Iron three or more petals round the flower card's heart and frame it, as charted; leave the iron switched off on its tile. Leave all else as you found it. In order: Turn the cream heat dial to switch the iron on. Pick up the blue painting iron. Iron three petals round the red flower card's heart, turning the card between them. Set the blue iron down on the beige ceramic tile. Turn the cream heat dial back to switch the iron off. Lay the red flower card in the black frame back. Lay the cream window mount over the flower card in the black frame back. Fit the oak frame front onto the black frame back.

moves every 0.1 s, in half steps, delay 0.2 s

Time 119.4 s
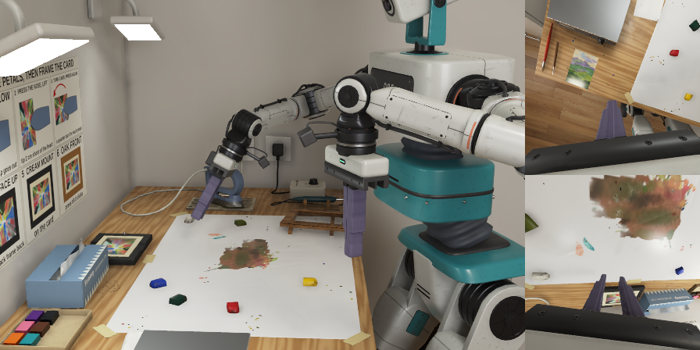C514 R463638689454587484491477403033e540570759 L538607533500600500462500592000e602557497

R605500564487500484500
R605500564489500483500e574368510
R605498564489500483500
R606498566489500483503
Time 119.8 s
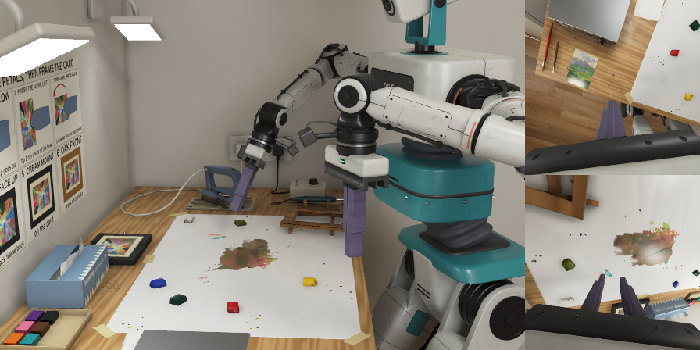C514 R487638703465590476488470405034e557540766 L538607533500600500462500592000e602556497

R604500566490500482500
R601498568491500484500e581450486
R602498567490500485500
R605498564490498485500
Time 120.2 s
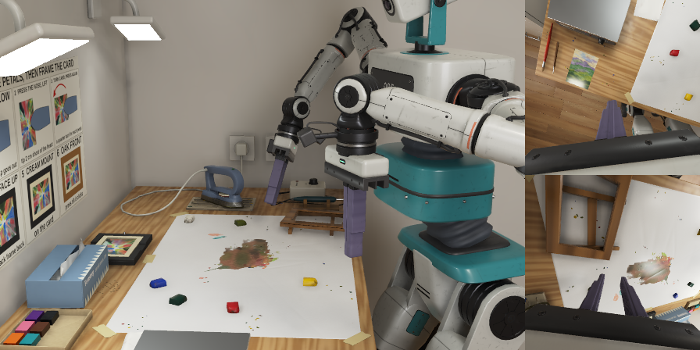C514 R510638718475592469484465408037e573521762 L538607532500600500462500592000e602556497

R604498562490498482503
R597504557491500484500
R587512551492498486500
R561520537494498489500
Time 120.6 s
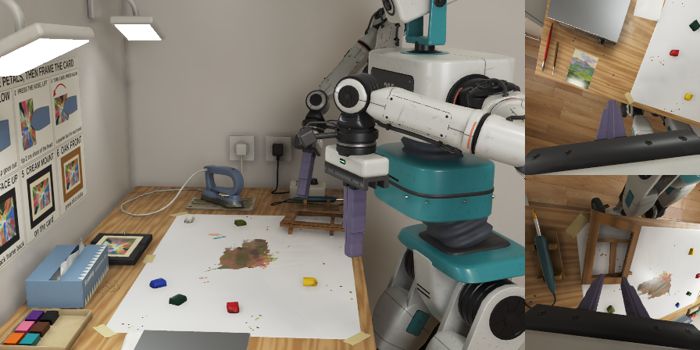C514 R532637731484591462479459411040e594521759 L538607533500600500462500592000e602556497

R535524522496500493500
R514520509
R504510503
hold
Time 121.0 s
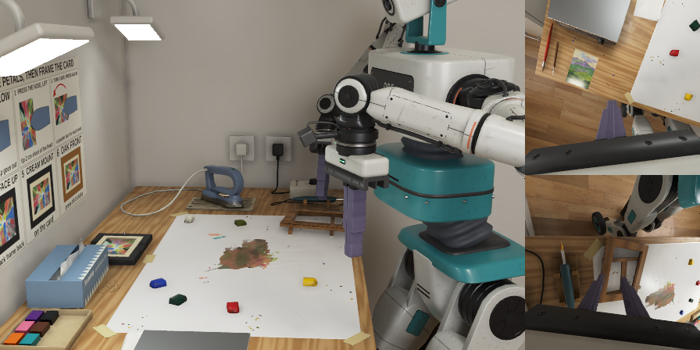C514 R541642737489590458478457413040e598524759 L538607533500600500462500592000e602556497

hold
hold
R500508500
R503518501500502500500
R504530500500504500500
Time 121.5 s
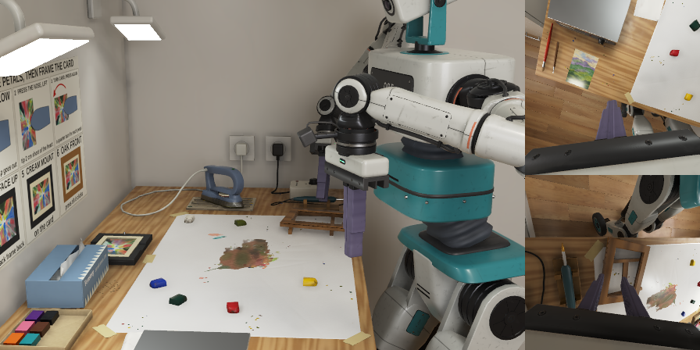C514 R541642737489591459478458412040e597524759 L538607533500600500462500592000e602556497

R504536500502504499500
R503534501502504499500
R503526501
R500516500
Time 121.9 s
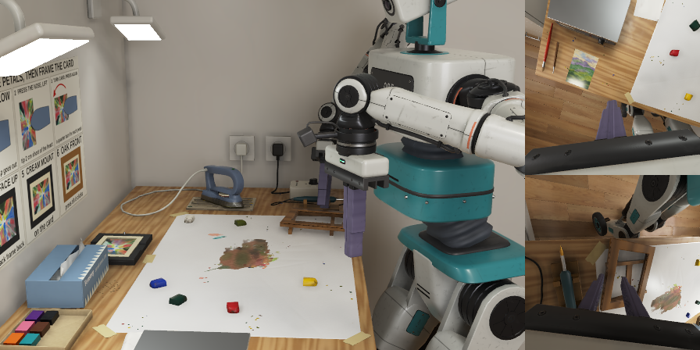C514 R542649737489591459475458413040e594528762 L538607533500600500462500592000e602556497

R500508500
hold
R500500500
R500500500500500500460
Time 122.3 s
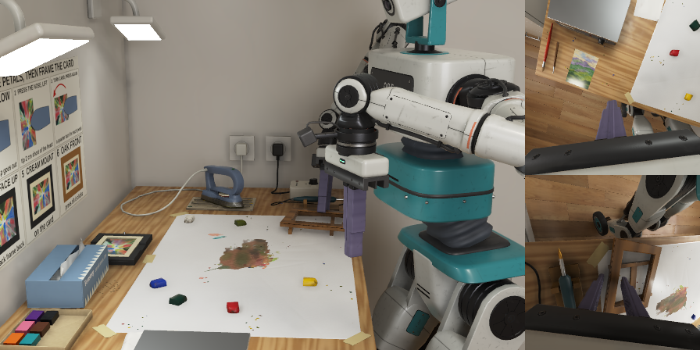C514 R542652737488591460475458413040e593529762 L538607533500600500462500592000e602556497

hold
hold
hold
hold
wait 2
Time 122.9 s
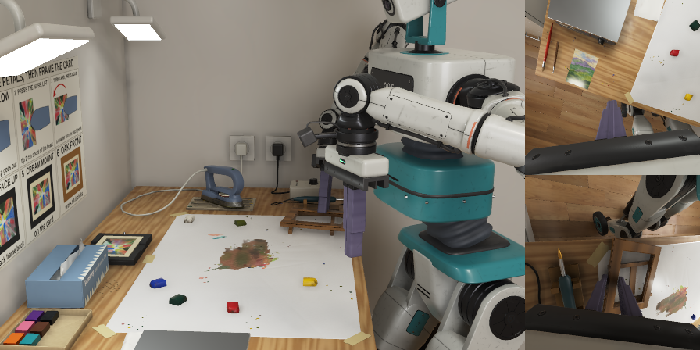C514 R542652737488591460475458413026e593529762 L538607533500600500462500592000e602556497

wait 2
Re513510500
Re524518498
R500498500
R500490500e516504496
R496478497
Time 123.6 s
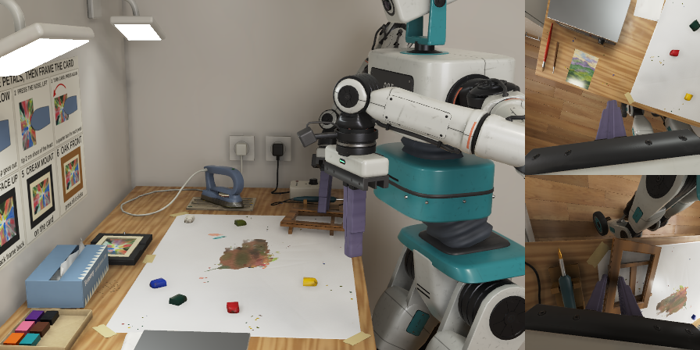C514 R542652737488591460474458413026e596531762 L538607533500600500462500592000e602557497

R488458495
R476444490498502501500
R453444476498510501500
R431454465498516501500
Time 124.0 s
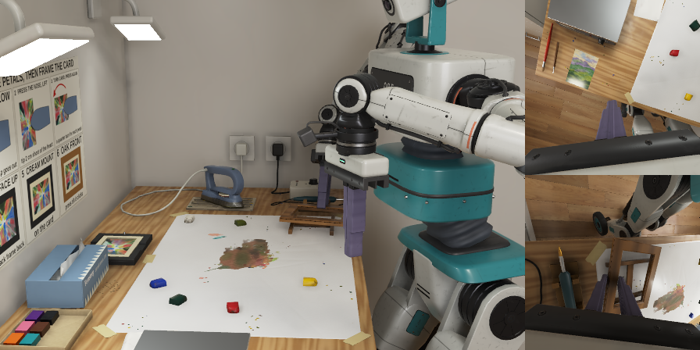C514 R541645736488591460474459413026e599528760 L538607533500600500462500592000e602556497

R411470453498524501500
R399484443498534501500
R395492441500538500500
R395492441498538501500
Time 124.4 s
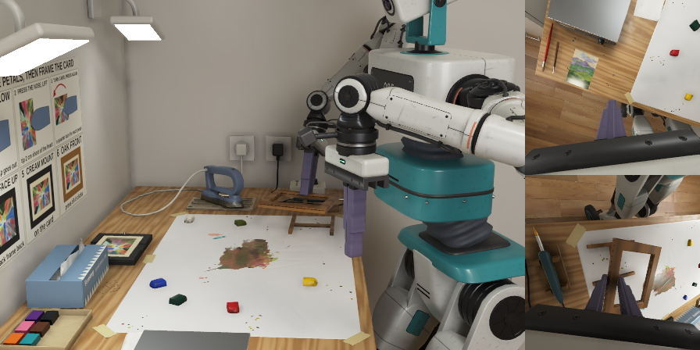C514 R524637728482591462461458418026e588524762 L538607533500600500462500592000e602556497

R398492442496536502500
R403492443499534503500
R403494443499536503500
R401494442498536501500
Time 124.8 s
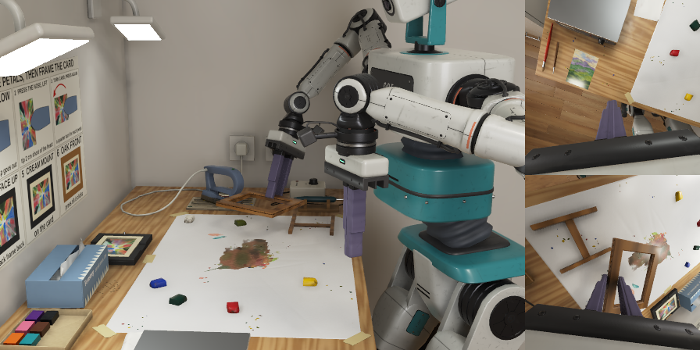C514 R501635715473591469440459432026e567525763 L538607533500600500462500592000e602556497

R394492443498538501500
R393490444499540503500
R392490443500540504500
R390492444500540504500e414664451
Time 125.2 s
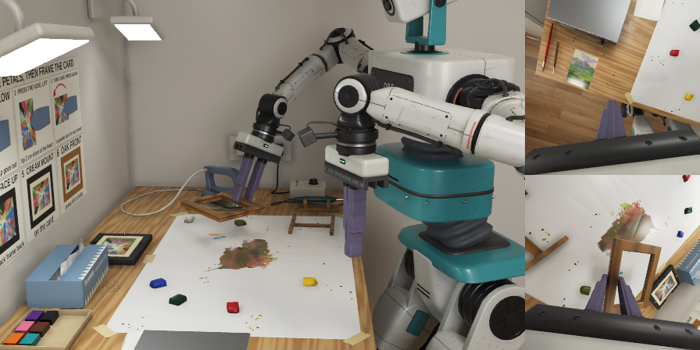C514 R479634702466591478423459451026e551549765 L538607533500600500462500592000e602556497

R392492443499540503500e405638422
R392490440499538503500e402604403
R395492441501538502500e405572392
R395492441501536502500e411544386
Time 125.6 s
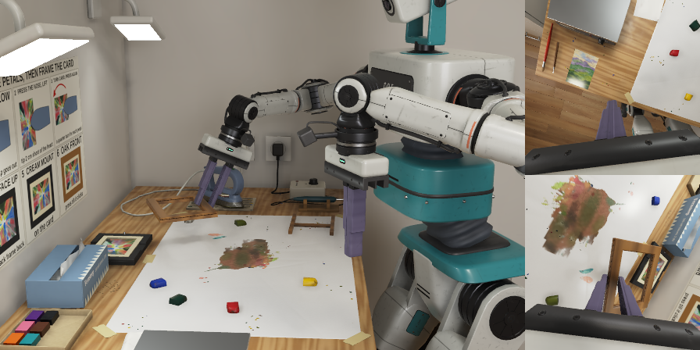C514 R455632689460591489412459477026e530581749 L538607533500600500462500592000e602556497

R402500444499532503500e425524391
R408512452502528504500e439510399
R424530464502518504500e459506420
R443544474499508503500e477508444
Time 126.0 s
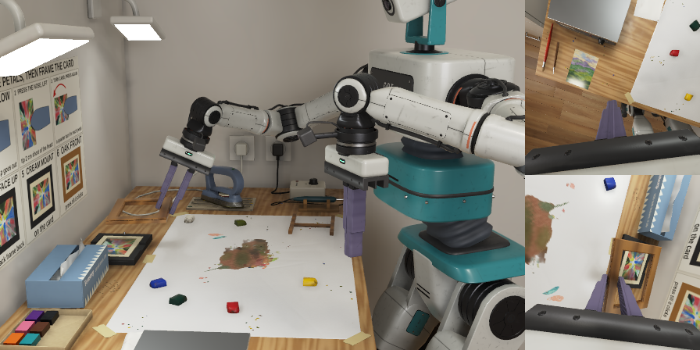C514 R433632677459591500409459502026e513587724 L538607533500600500462500592000e602556497

R464548488e492510468
R482542496e501512486
R494528501e503508496
R498516501e502504499
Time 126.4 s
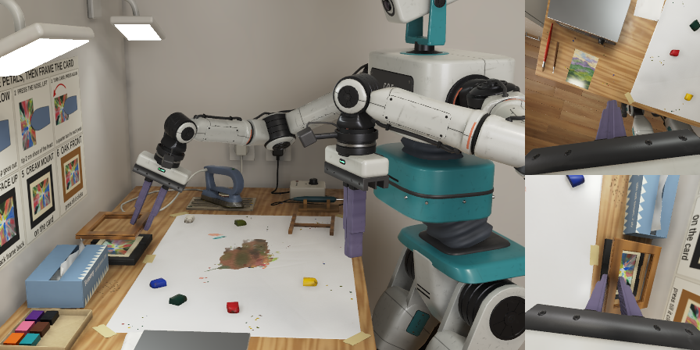C514 R423641672459591503409459508026e510589715 L537607533500600500462500592000e602556497

R498504501501500502500
hold
R500500500
hold
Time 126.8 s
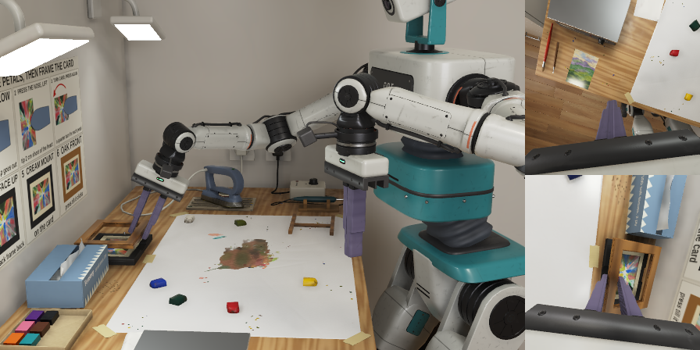C514 R422645672458591503410458507026e510590715 L538607533500600500462500592000e602556497

hold
R500502500
R500508500
R501512502501500497500
R501514502
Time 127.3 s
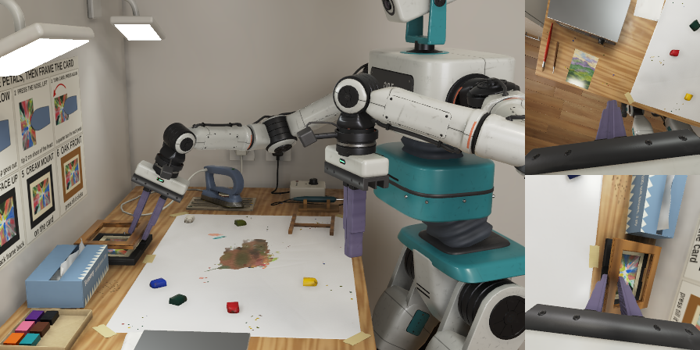C514 R422646672458591503410458507026e510590714 L538607533500600500462500592000e602556497

R500514500
R502512499
R500510500
R500510500
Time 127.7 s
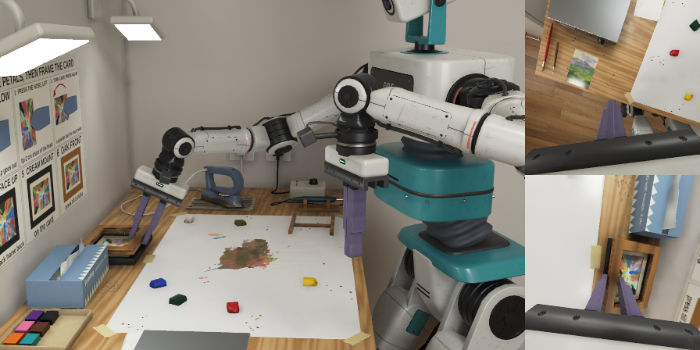C514 R422649672459591504409459507026e510591714 L538607533500600500462500592000e602556497

R500508500
R500506500
hold
hold
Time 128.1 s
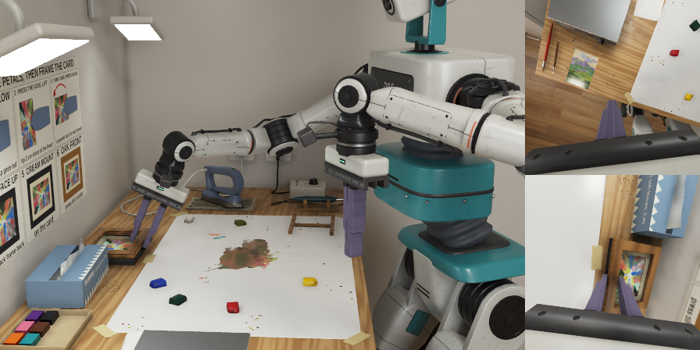C514 R422651672459591504409459507026e511592713 L538607533500600500462500592000e602556497

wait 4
R500500500499500498513
hold
hold
hold
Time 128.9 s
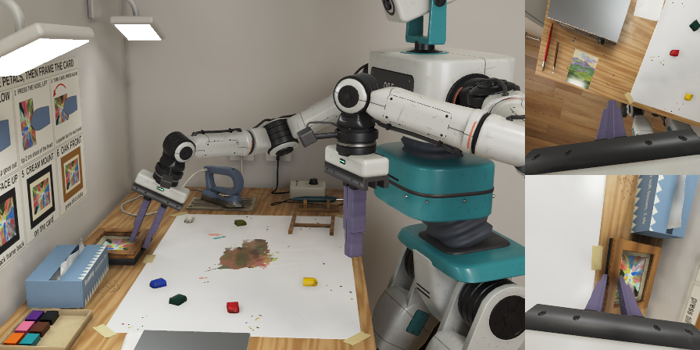C514 R422651672459591503409459507026e511592713 L538607533500600500462500592000e602556497

hold
hold
hold
R504492500
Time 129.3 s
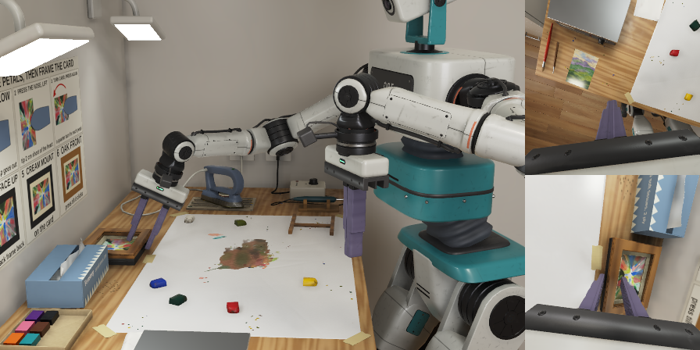C514 R422651672460591503409459507039e511592713 L538607533500600500462500592000e602556497

R506482499501498502504
R504476500505490502500
R500472500511478503517
R489476501521460505500
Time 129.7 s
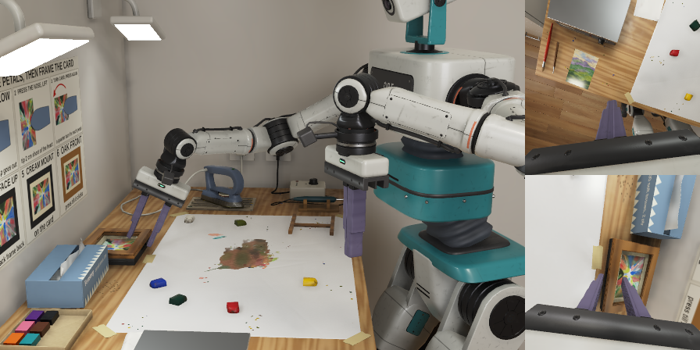C514 R423647672459591503409459503043e511591715 L538607533500600500462500592000e602556497

R479486502529444507517
R470490503534438509500e491478509
R467490502538436511516e491478509
R467490502538434511500e491482505
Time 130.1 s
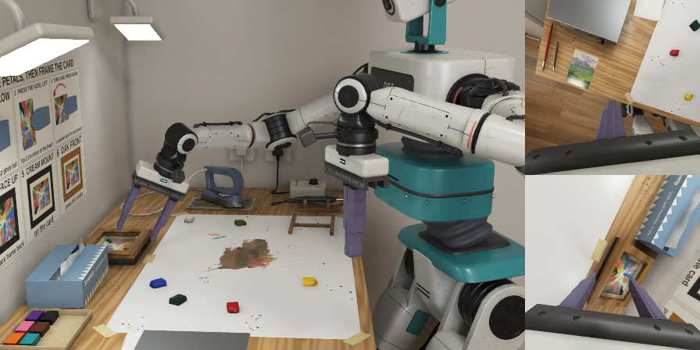C514 R419643672452588504418458461077e509587717 L538607533500600500462500592000e602556497

R467492502540434510517e493484504
R465492503544436510500e494482501
R464494506544438510516
R470494500541444509500
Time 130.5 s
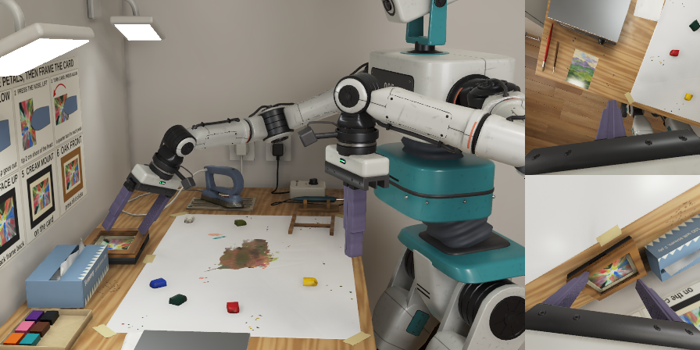C514 R412641673443582505453473416111e507583717 L538607533500600500462500592000e602556497

R474498503539452509500
R482510501528466505500
R491520500515480503500
R496524500505490502500
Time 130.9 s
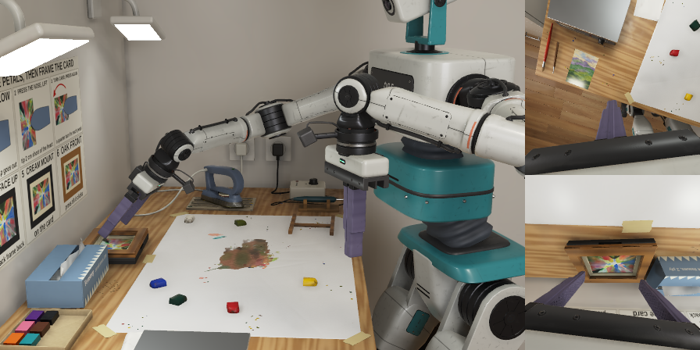C514 R406642673437577505488497401127e506581716 L538607533500600500462500592000e602556497

R499524498
R500522500
R500518500
R500516500
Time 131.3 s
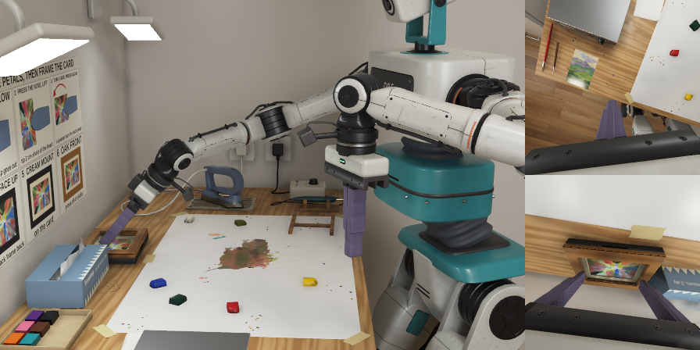C514 R405647673436577505493500400127e507583715 L538607533500600500462500592000e602556497

R500522500
R500526500
R501526502501500497500
R501528502
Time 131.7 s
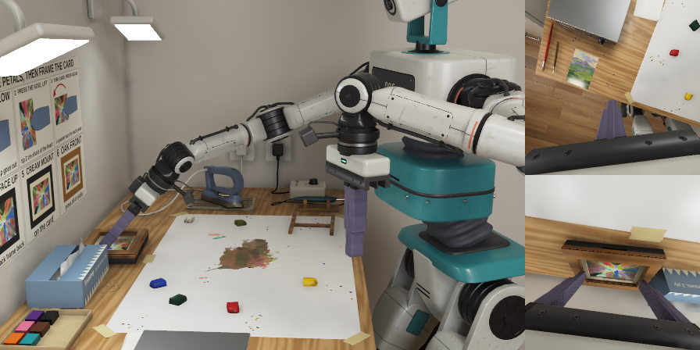C514 R405647673435576505492500400127e507584715 L538607533500600500462500592000e602556497

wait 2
R500522500
R501514502
R503496501
R507474501
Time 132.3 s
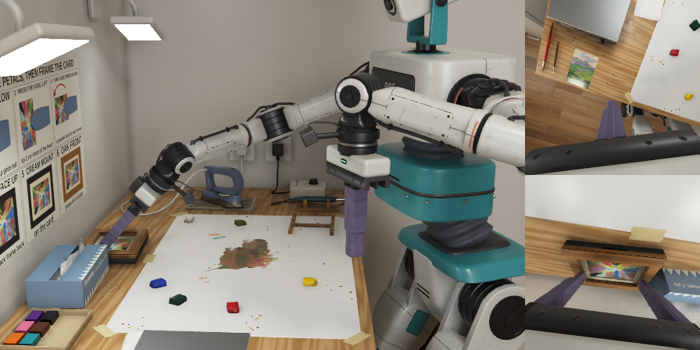C514 R405647673435576505492500400127e507584715 L538607533500600500462500592000e602556497

R517446502e499474528
R532430505
R554428507
R573428508
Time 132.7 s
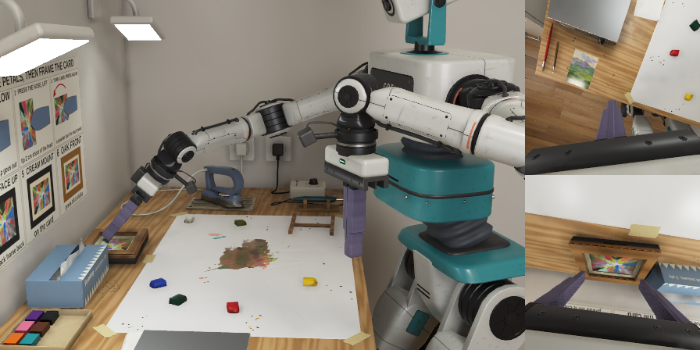C514 R409637673436576505492500400127e507580721 L538607533500600500462500592000e602557497

R587428510
R593430511
R583440510
R566454508e518476533
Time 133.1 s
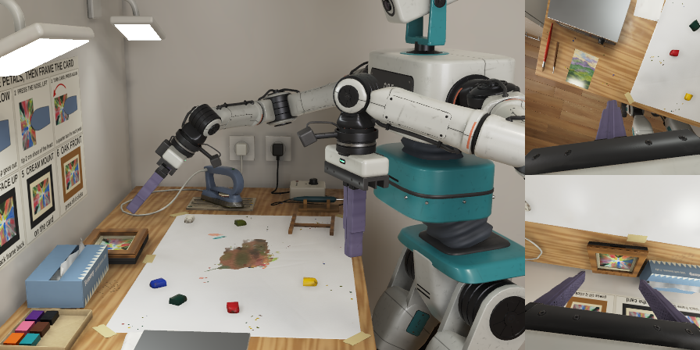C514 R427621675435576505493500400127e513575734 L538607533500600500462500592000e602557497

R541472505e510482519
R520488503e505492509
R505496502
hold
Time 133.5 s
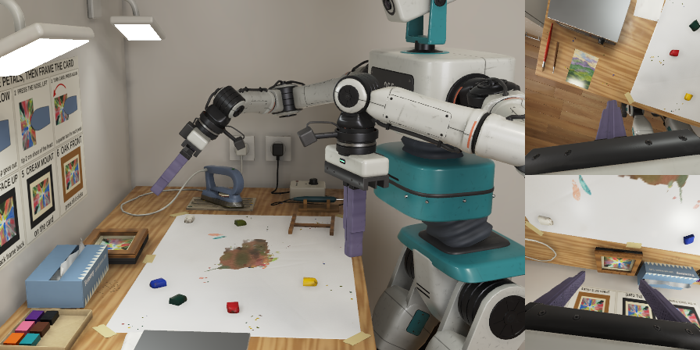C514 R437614676436577505492500400127e516571739 L538607533500600500462500592000e602556497

R500500500
hold
L500500500500500500540
L500500500500500500540
L500500500500500500540
L500500500500500500540
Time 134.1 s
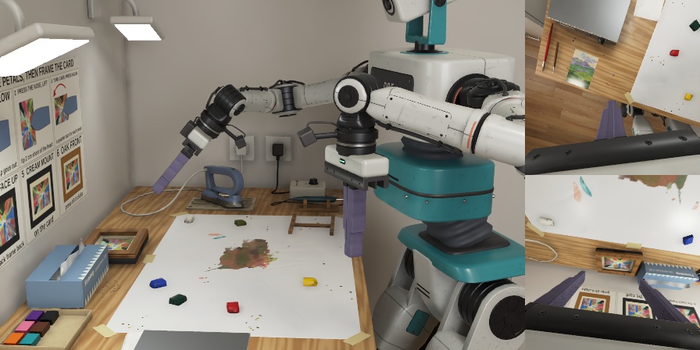C514 R438614676436577505492500400127e516571739 L538607533500600500462500592000e602556497

L500500500500500500540
L500500500500500500540
L500500500500500500540
L500500500500500500537
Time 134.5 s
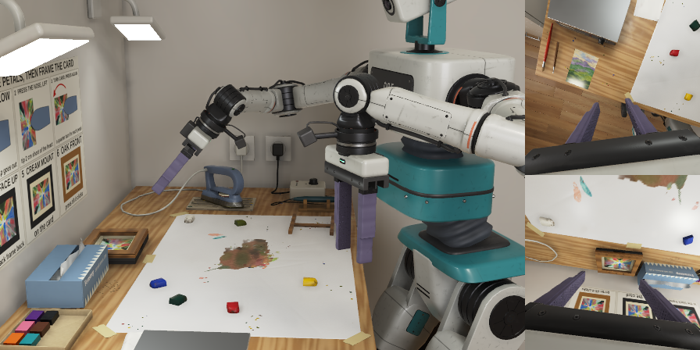C514 R438614676436577505492500400127e516571739 L538607533500600500462500592081e602556497

hold
hold
hold
hold
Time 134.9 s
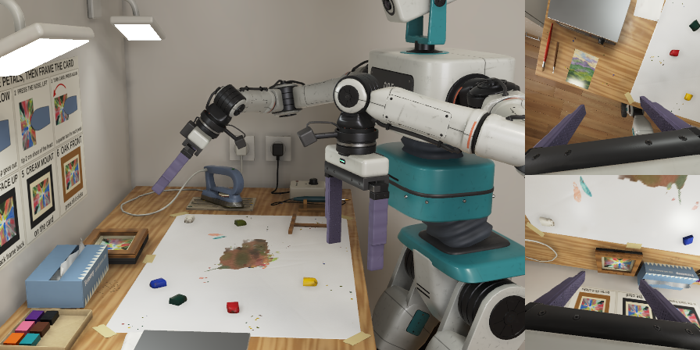C514 R438614676436577505492500400127e516571739 L538607533500600500462500592128e602556497

hold
hold
hold
L497500499
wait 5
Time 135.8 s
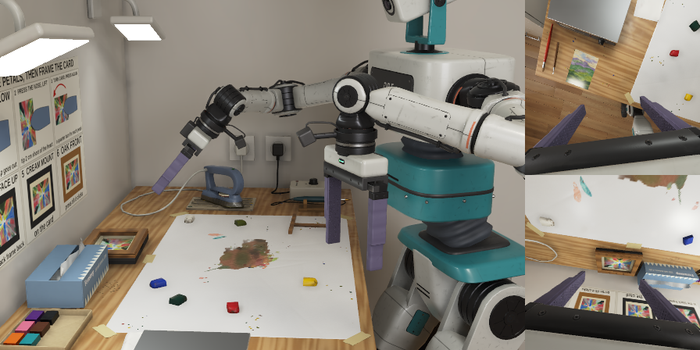C514 R438614676436577505492500400127e516571739 L537607532500600500462500592128e602556497

hold
hold
hold
hold
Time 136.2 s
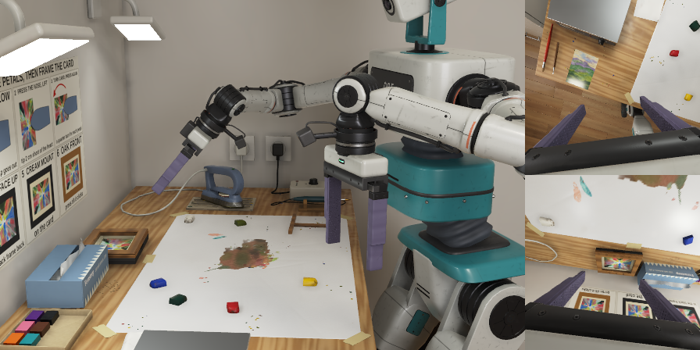C514 R438614676436577505492500400127e516571739 L537607532500600500462500592128e602556497

hold
hold
hold
hold
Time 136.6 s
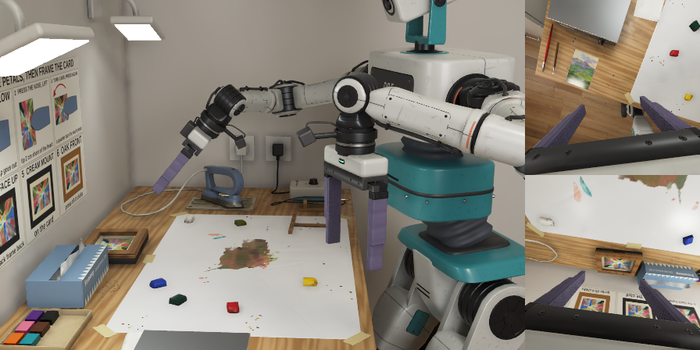C514 R438614676436577505492500400127e516571739 L537607532500600500462500592128e602556497

done
